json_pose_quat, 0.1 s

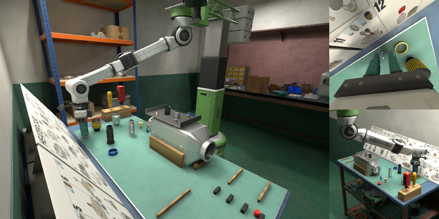R 944 -74 49, 0 0 -100, -39 -92 0, 26. Base. Camera 1144 732 407, -65 -70 -30, -74 68 2
{"arm": {"position": [0.944, -0.074, 0.049], "rotation": [0.002, -0.980, 0.197, -0.001], "gripper": 0.026}, "base": [0.000, 0.000, 0.000]}

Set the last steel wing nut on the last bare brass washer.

{"arm": {"position": [0.944, -0.072, 0.042]}}
